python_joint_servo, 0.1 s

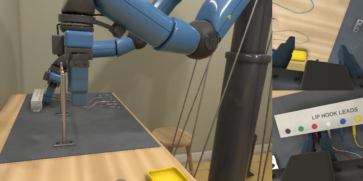R joints 8 27 56 3 -64 -8, 660 -290 30, 34 -1 -94, -1 -100 0, 17. L joints 7 29 86 0 -115 -7, 589 275 199, 0 0 -100, 0 -100 0, 94. Torso joints 757. Base. Camera 634 747 319, -34 -91 -23, -94 33 6
right.servo_j([0.144, 0.471, 0.986, 0.049, -1.111, -0.147])
right.gripper.move(0.017)
left.servo_j([0.117, 0.509, 1.501, 0.000, -2.009, -0.119])
left.gripper.move(0.094)
torso.move(0.757)
base.move(0.000, 0.000, 0.000)

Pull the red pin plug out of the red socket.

right.servo_j([0.143, 0.471, 0.984, 0.048, -1.109, -0.146])
right.gripper.move(0.000)
